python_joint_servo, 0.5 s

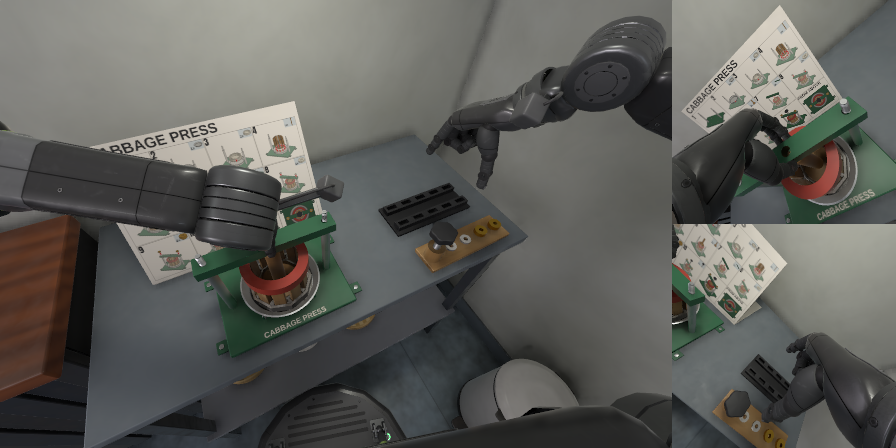R joints 114 76 -98 118 91 -63 16, 437 -287 258, 1 0 -100, 88 47 1, 67, tips 15 -8 124, 15 104 124, 6 44 75, -10 40 66, -21 39 60. L joints 104 25 -100 129 63 -97 118, 380 59 179, -1 0 -100, -97 -25 1, 28, tips 16 -25 125, 24 -69 126, 6 -68 125, -10 -43 56, -22 -42 51. Torso joints 289. Base. Head -9 49. Camera 90 -14 573, 61 -10 -78, -16 -99 1
right.servo_j([1.984, 1.321, -1.704, 2.057, 1.582, -1.096, 0.285])
right.gripper.move(0.067)
right.move_thumb(0.015, -0.008, 0.124)
right.move_index(0.015, 0.104, 0.124)
right.move_middle(0.006, 0.044, 0.075)
right.move_ring(-0.010, 0.040, 0.066)
right.move_little(-0.021, 0.039, 0.060)
left.servo_j([1.820, 0.435, -1.739, 2.256, 1.102, -1.700, 2.065])
left.gripper.move(0.028)
left.move_thumb(0.016, -0.025, 0.125)
left.move_index(0.024, -0.069, 0.126)
left.move_middle(0.006, -0.068, 0.125)
left.move_ring(-0.010, -0.043, 0.056)
left.move_little(-0.022, -0.042, 0.051)
torso.move(0.289)
base.move(0.000, 0.000, 0.000)
head.move(-0.159, 0.855)

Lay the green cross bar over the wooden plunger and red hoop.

right.gripper.move(0.031)
right.move_thumb(0.016, 0.017, 0.106)
right.move_index(0.016, 0.079, 0.109)
right.move_little(-0.021, 0.040, 0.059)
left.servo_j([1.821, 0.437, -1.737, 2.259, 1.104, -1.700, 2.065])
left.gripper.move(0.037)
left.move_thumb(0.016, -0.019, 0.125)
left.move_index(0.024, -0.074, 0.126)
left.move_middle(0.006, -0.074, 0.126)
left.move_ring(-0.010, -0.043, 0.057)
